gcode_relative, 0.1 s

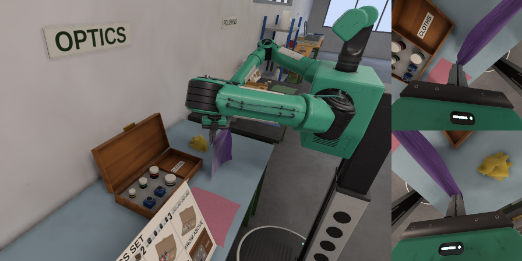R 506 -78 239, 1 1 -100, 88 -47 0, 1. L 509 112 239, 0 0 -100, -88 -48 0, 2. Base. Camera 155 1039 829, 38 -79 -48, -88 -46 6

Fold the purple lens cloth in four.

T1 G91 G1 X0.0 Y0.0 Z0.0 A0.0 B0.0 C0.0 S0.1
T2 G91 G1 X0.0 Y0.0 Z0.0 A0.0 B0.0 C0.0 S0.0
